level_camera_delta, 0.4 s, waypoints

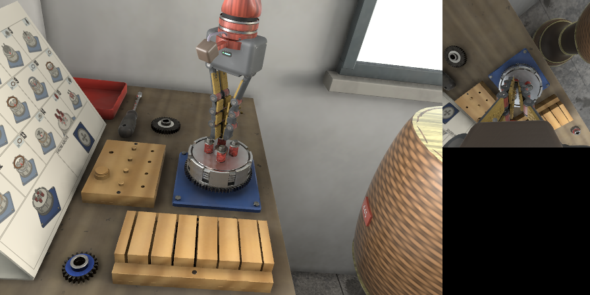R 43 325 565, 0 100 0, 84 0 -54, 7. Base. Camera 1256, 6 55 84, 99 -12 0

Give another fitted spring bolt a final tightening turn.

R500499500500501500515 B500500500
